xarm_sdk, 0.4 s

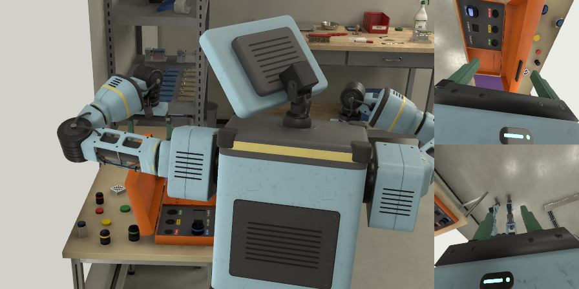R 355 -142 297, 0 0 -100, 1 -100 0, 58. L 311 472 316, 7 1 -100, -7 100 0, 110. Base. Camera -1269 -52 1052, 89 17 -41, 20 -98 3
right.set_servo_cartesian([355.0, -142.0, 297.3, -180.0, 0.1, 0.5])
right.set_gripper_position(449)
left.set_servo_cartesian([310.6, 471.6, 316.2, 180.0, 3.9, -176.0])
left.set_gripper_position(850)
base.move(0.0, 0.0, 0.0)

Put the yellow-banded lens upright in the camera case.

right.set_servo_cartesian([354.6, -142.0, 297.4, -180.0, 0.1, 0.5])
left.set_servo_cartesian([253.9, 511.2, 304.0, 180.4, 2.3, -169.4])
base.move(0.1, 0.0, 0.0)
